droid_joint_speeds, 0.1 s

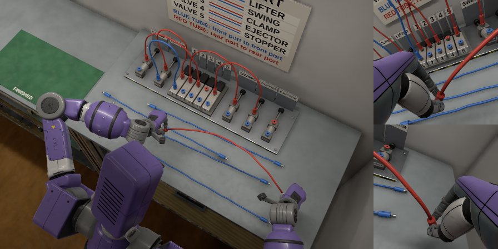R joints 140 90 -101 117 70 -63 49, 493 -394 123, 7 12 -99, 96 -28 4, 1, tips 14 35 125, 16 59 126, 7 45 63, -10 43 56. L joints 143 47 -107 129 61 -79 103, 498 118 123, 7 -12 -99, -97 -25 -4, 1, tips 14 -36 124, 16 -59 126, 6 -45 63, -10 -42 56. Torso joints 360. Base. Camera 16 -322 1482, 36 25 -90, 52 -86 -3

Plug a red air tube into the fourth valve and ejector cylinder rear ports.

[-0.13, -0.30, 0.03, -0.24, 0.34, 0.51, 0.31, 1.00, 0.000, 0.000, 0.000, 0.000, 0.000, 0.000, 0.000, 0.000, 0.000, 0.000, 0.000, 0.000, -0.24, 0.15, 0.21, -0.32, -0.05, 0.64, 0.00, 1.00, 0.000, -0.025, -0.015, 0.005, 0.025, -0.010, 0.000, 0.000, 0.000, 0.000, 0.000, 0.000, 0.000, 0.000, 0.000, 0.00]
